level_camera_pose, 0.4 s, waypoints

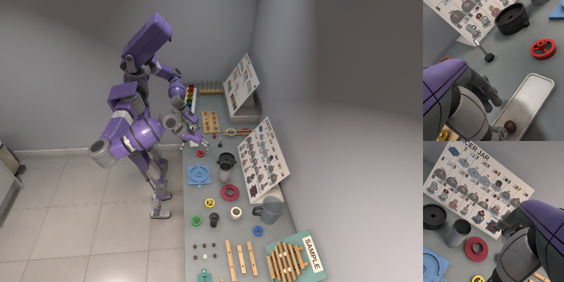R -46 877 795, 0 100 0, 100 0 9, 96, tips 15 -12 123, 21 106 124, 4 106 125, -13 107 122. L -80 1145 1206, 0 100 0, -94 0 33, 30, tips 14 -25 125, 24 -69 126, 6 -69 125, -10 -40 66. Base. Camera 2070, 3 72 69, 100 -4 0
R488719449500600500600500509096t500500500i500500500m500500500r500500500 L480786552500600500406500533030t500500500i500500500m500500500r500500500 B500500500

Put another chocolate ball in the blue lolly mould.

L480796551500600500406500534029t500501500m500501500
